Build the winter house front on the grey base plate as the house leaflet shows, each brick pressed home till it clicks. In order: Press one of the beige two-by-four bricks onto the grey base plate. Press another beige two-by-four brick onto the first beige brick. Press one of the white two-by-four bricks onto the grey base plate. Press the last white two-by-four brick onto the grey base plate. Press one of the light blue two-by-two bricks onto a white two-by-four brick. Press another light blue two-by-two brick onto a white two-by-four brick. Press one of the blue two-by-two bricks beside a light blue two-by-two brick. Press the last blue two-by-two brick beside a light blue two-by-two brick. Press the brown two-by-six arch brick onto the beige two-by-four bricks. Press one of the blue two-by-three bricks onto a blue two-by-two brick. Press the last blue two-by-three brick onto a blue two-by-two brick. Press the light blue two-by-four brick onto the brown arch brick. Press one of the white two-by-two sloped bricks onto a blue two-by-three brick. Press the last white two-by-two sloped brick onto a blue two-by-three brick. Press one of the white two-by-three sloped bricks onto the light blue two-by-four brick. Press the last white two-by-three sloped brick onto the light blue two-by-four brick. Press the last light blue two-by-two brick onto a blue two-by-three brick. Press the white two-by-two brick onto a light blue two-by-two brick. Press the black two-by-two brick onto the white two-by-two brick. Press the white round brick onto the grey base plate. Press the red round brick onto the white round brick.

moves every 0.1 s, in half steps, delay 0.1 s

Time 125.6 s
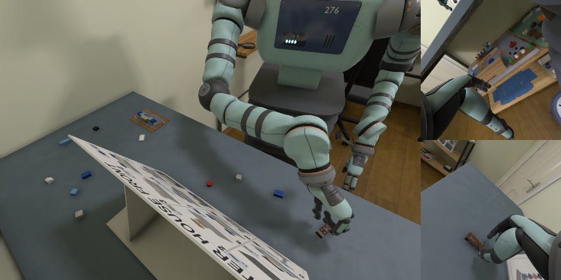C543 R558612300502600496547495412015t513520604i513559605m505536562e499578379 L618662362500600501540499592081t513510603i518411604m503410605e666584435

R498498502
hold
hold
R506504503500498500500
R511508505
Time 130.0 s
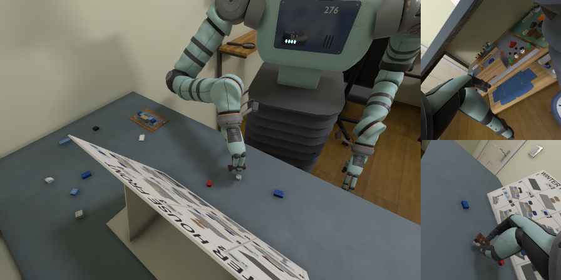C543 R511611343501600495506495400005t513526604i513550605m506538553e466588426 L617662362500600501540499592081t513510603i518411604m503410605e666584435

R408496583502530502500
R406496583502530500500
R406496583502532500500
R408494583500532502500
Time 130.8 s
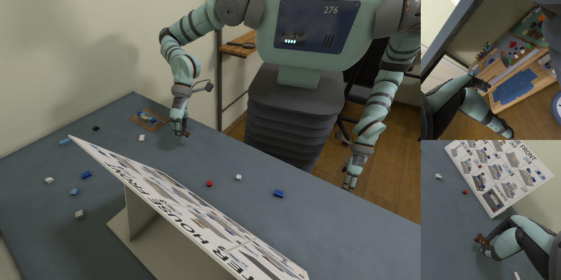C543 R469609379499600495462495408005t513526604i513550605m506538553e457564473 L617662363500600500540500592081t513510603i518411604m503410605e666584435

R410494581500526502500
R415494576500522502500
R423496569500520502500
R431498560502518502500
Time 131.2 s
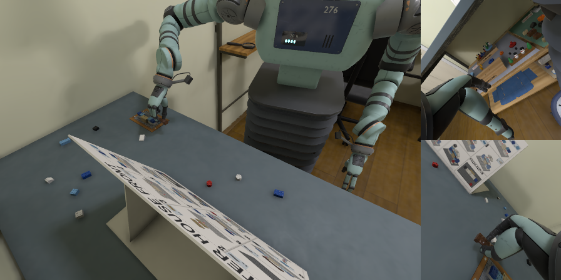C543 R450609395498600495446495416005t513526604i513550605m506538553e462550490 L617662363500600500540500592081t513510603i518411604m503410605e666584435

R441500552502516502500
R451504543500512502500
R462510533500508502500
R477514521
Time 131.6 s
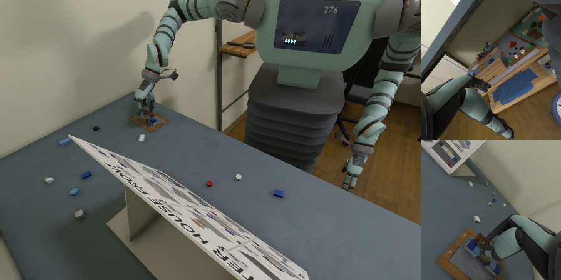C543 R436609407497600496437495423005t513526604i513550605m506538553e467545496 L617662363500600500540500592081t513510603i518411604m503410605e666584435

R489516510500502500500
R496512503
R500508500
hold
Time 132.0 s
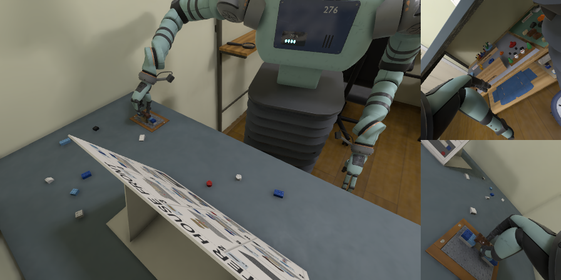C543 R432613410497600496435495424005t513526604i513550605m506538553e468547497 L617662363500600500540500592081t513510603i518411604m503410605e666584435

hold
hold
hold
hold
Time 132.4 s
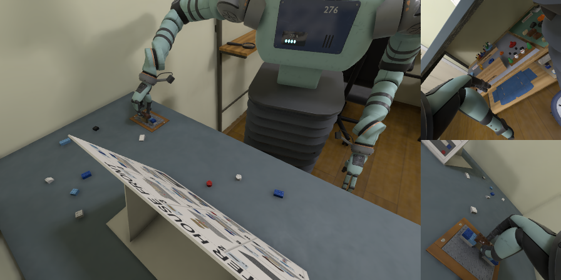C543 R433613410497600496435495424004t513527604i513550605m506538553e468547497 L617662363500600500540500592081t513510603i518411604m503410605e666584435

hold
R502498502500498500500
R505498503
R505500503
R505500503
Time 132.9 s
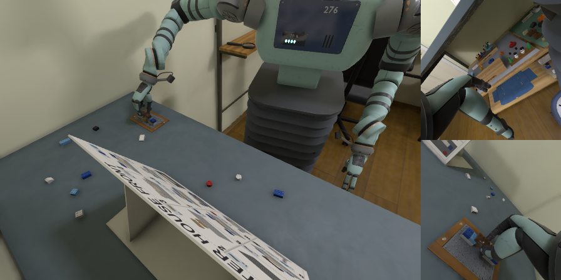C543 R433614411497600496436495424004t513527604i513550605m506538553e468547497 L617662363500600500540500592081t513510603i518411604m503410605e666584435

R505498503
R505498503
hold
hold
hold
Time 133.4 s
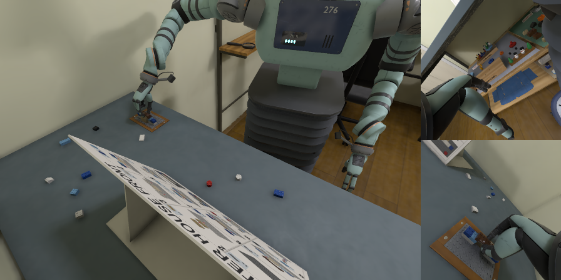C543 R433614411497600496436495424003t513529603i513552605m506538553e469547498 L617662363500600500540499592081t513510603i518411604m503410605e666584435

hold
R502500500t501507498i502489497
R500500498t500506498i501490497
R500500498t500505499i501491498
R499500496i501492498
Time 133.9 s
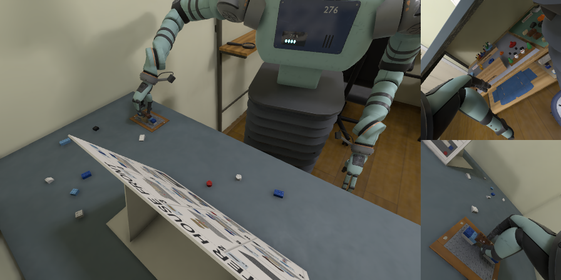C543 R433614411497600496436495424004t513528604i513552605m506538553e469547498 L617662363500600500540500592081t513510603i518411604m503410605e666584435

R497500496t501505498i501493498
R497502496
Rt501506498m500500501
Ri501496499
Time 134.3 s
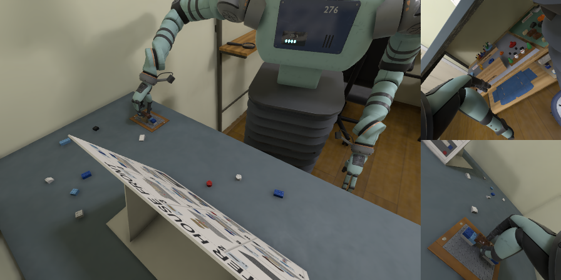C543 R433614410497600496436495424005t513526604i513550605m506538553e468547497 L617662363500600500540500592081t513510603i518411604m503410605e666584435

R502498500
R502496500t500504499i500497499
R502496500t500501500i500498500
Rt500499500i500499500
Rt500498500i500501500
Rt500498500
hold
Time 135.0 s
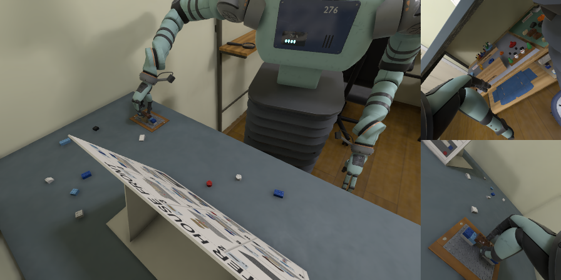C543 R433613410497600496436495424007t513525604i513552605m506538553e468547497 L617662363500600500540500592081t513510603i518411604m503410605e666584435

hold
R502490500t500501500m500500499
R502482500
R500480502506500497500
R501484506509500495500i500502500m500500501
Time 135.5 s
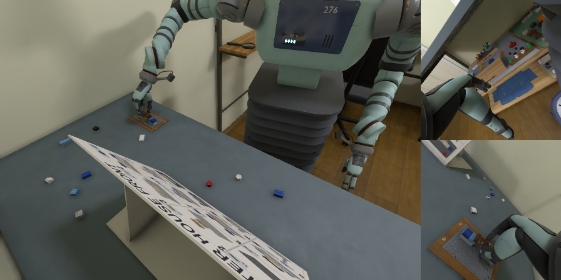C543 R433612411497600496436495424008t513525604i513552605m506538553e468545498 L617662363500600500540500592081t513510603i518411604m503410605e666584435

R503492504505500495500t500499500m500500502
Ri500503500m500499506
Rm500499504
Rt500501501i500497500m499499508
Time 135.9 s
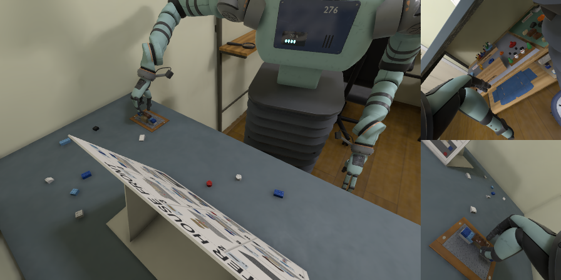C543 R433610412500600500436500424009t513524604i513554605m506537555e466541497 L617662363500600500540500592081t513510603i518411604m503410605e666584435

Rt500504501i500495500
hold
Rt500505500i500495500
Rt500506500i501495500
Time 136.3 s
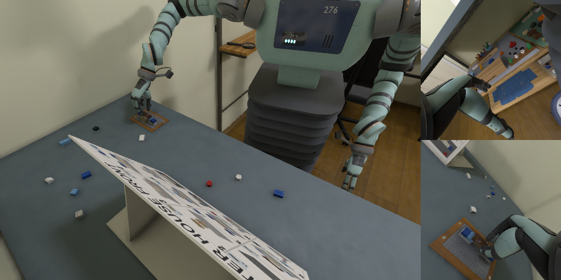C543 R433610412500600500436500424004t513527605i513551605m505536562e466541497 L617662363500600500540500592081t513510603i518411604m503410605e666584435

Rt500506500i501495500
Rt500505500i501495500
Rt500506500i501495500
Rt500505499i500496499m500500499
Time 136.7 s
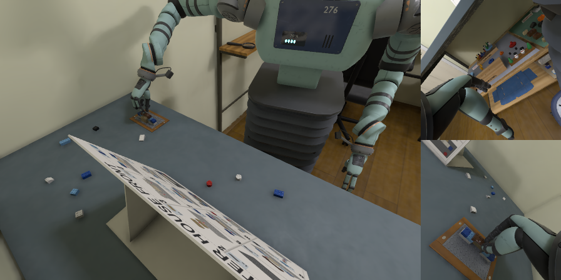C543 R433610412500600500436500424000t513533605i514546606m505536563e466541497 L617662363500600500540500592081t513510603i518411604m503410605e666584435

Rt500508497i501492497m501500497
R502500498t500506498i500494498
R500506498m500500497
R500508500m500500497
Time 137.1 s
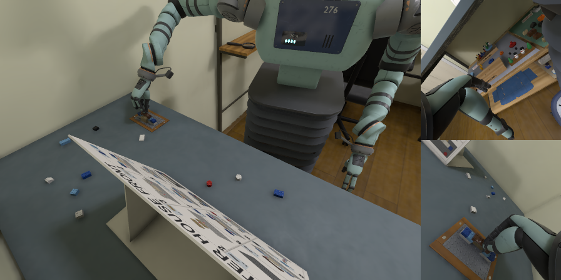C543 R433611412500600500436500424000t513535605i514544605m505536560e466541496 L617662363500600500540500592081t513510603i518411604m503410605e666584435

R500512500
R498516500t501508497i501493497m500500498
R498522502m500500498
R498524502t501509497
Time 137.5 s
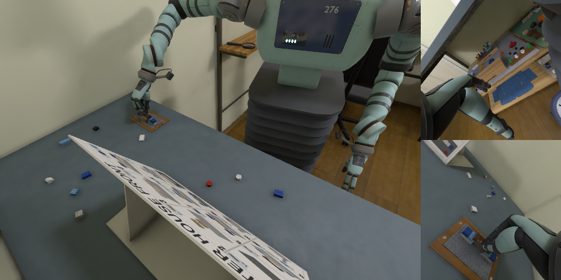C543 R433612411499600499436499424000t512534605i514542605m505536558e466542496 L618662363500600500540500592081t513510603i518411604m503410605e666584435

R498524502m500501498
hold
hold
R500516502
R501506504i501495499
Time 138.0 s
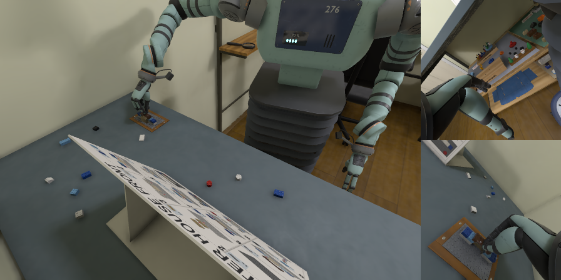C543 R433612411499600499436498424000t512534605i514541604m505537555e466543496 L618662363500600500540500592081t513510603i518411604m503410605e666584435

R500498502
R502488500
R509478493t501508498i501494498
R520474483500498500500t501507498
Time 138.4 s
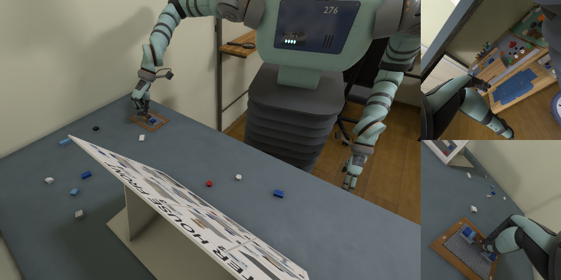C543 R433611411500600500435500424000t512535605i514543605m505537555e466542496 L617662363500600500540499592081t513510603i518411604m503410605e666584435

R538480471i500495498m500500501
R553488457500498500500
R569496440500496500500t501502499i500501500m500499503
R581500430t501493500i499510501m500499504
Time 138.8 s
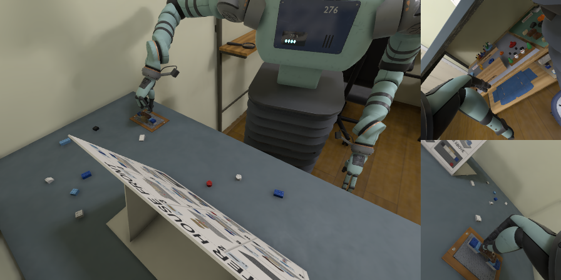C543 R441607406500600500436500423000t512534605i514542605m505537556e464543494 L617662363500600500540500592081t513510603i518411604m503410605e666584435

R589500425500496498500t501487499i498518501m500499506
R594500421500494498500i498519501
R596500418500494500500i499511499
R596500418500494500500i500504499
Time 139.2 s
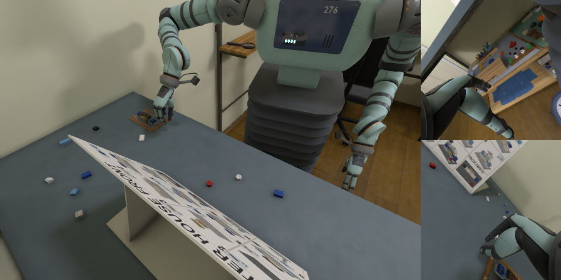C543 R460608390500600500439500421008t513524605i513555607m505536561e457554480 L617662363500600500540500592081t513510603i518411604m503410605e666584435

R596500420500494498500t500498500i500500499
R598500420500492498500
R598500418500492500500
R596500418500494500500
